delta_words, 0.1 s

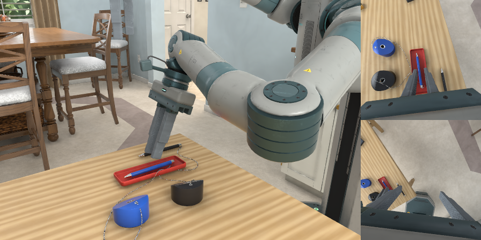R -167 82 947, 0 100 0, 8 0 100, 128. L -68 340 681, -31 93 -18, -53 -1 85, 23. Camera 394, 0 36 93, 100 1 0

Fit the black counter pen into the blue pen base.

R away 1 tipaway 0 L right 14 up 23 away 60 tipaway 2 tipright 4
